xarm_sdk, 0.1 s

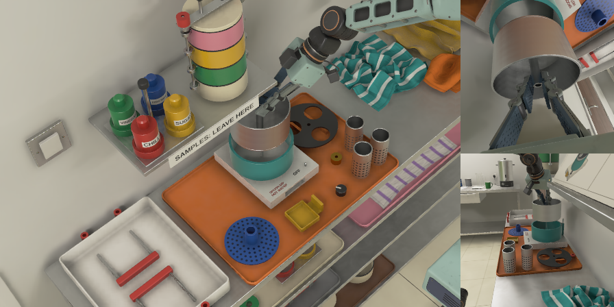R 646 99 241, 33 56 -76, -86 51 0, 16. Base. Camera -203 831 1474, 50 -37 -78, -66 -75 -7
arm.set_servo_cartesian([645.7, 98.9, 240.6, 179.6, 40.6, -120.9])
arm.set_gripper_position(100)
base.move(0.0, 0.0, 0.0)

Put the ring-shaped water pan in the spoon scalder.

arm.set_servo_cartesian([645.9, 99.9, 238.0, 179.6, 39.4, -120.9])
arm.set_gripper_position(68)
base.move(-0.1, 0.1, 0.0)
